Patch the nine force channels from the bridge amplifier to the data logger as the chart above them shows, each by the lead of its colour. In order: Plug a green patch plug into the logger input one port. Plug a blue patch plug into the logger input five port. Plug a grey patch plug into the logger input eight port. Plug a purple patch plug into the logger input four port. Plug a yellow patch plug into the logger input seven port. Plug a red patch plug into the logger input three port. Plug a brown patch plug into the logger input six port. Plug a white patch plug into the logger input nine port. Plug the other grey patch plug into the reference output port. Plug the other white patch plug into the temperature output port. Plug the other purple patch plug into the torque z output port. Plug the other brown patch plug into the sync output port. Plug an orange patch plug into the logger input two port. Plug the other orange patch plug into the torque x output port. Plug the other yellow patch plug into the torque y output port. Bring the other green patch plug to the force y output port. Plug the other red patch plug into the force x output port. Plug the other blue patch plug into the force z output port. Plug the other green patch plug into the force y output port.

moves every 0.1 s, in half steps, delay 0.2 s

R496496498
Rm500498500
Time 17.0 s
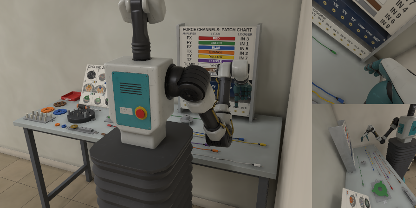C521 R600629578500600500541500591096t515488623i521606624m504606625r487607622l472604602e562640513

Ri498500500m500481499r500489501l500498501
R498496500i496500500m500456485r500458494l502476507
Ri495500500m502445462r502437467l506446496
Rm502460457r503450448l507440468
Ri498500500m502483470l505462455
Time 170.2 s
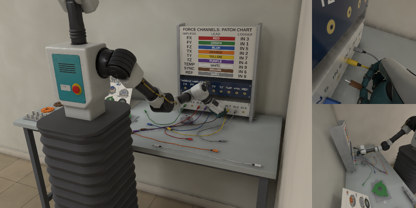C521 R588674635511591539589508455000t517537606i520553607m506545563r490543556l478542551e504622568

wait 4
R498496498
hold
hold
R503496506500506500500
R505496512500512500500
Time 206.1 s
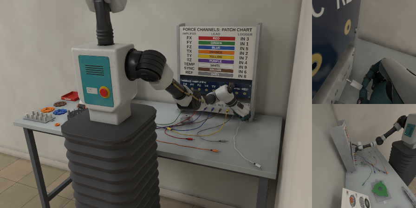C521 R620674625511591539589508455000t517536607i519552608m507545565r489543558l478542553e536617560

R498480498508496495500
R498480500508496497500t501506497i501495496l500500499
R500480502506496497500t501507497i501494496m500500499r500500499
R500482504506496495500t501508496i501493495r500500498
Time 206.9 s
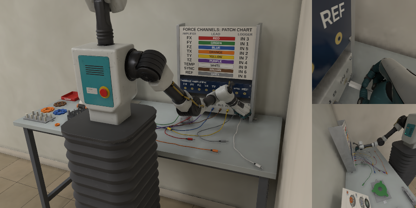C521 R620671625513588546591508460000t517537607i519553608m507545564r490543556l478541551e535622554

R501492508t501509495
hold
hold
R501492508
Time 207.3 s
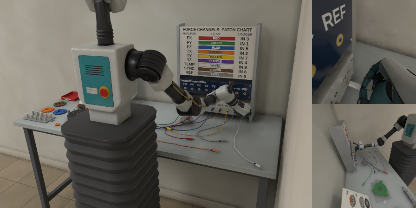C521 R621671625513588546591508460000t517537607i519553608m507545563r490543556l478542551e535622555

R501492514
R502490520
R502490524
R505490530
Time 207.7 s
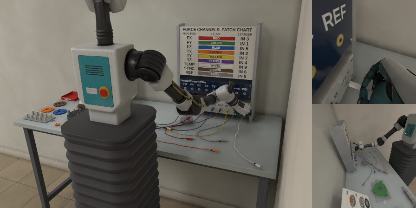C521 R621671625513588546591508460000t517537607i519553608m507545563r490543556l478541551e535622555

R507488534
hold
hold
R507488532
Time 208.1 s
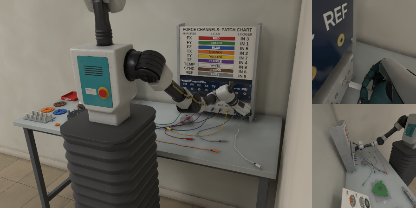C521 R621671625513588546591508459000t517537606i519553608m507545563r490543556l478541551e536619557

hold
hold
hold
R498482522
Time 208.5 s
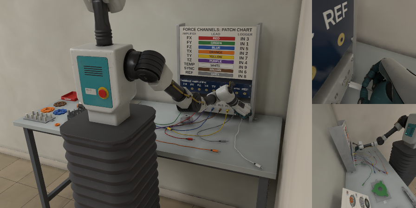C521 R621671626513588546591508459000t516537606i519553607m507545563r490543556l478541551e536619558

R495480514
R498482520
R501486528
R501486528
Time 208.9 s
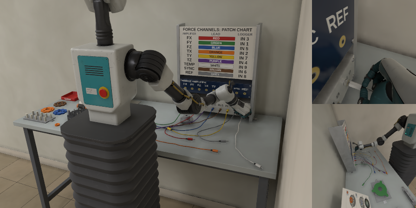C521 R621670626513588547591508460000t517537606i519553608m507545563r490543556l478541551e535621557

hold
hold
hold
R499492510
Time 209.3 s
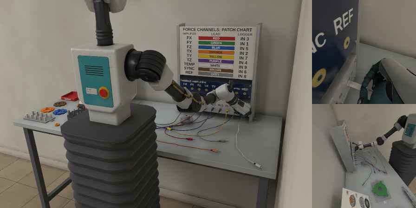C521 R621670627513588546591508460000t517537606i519553608m507545563r490543556l478541551e536619558

R498496502
R498498496
R497498494
R495498494
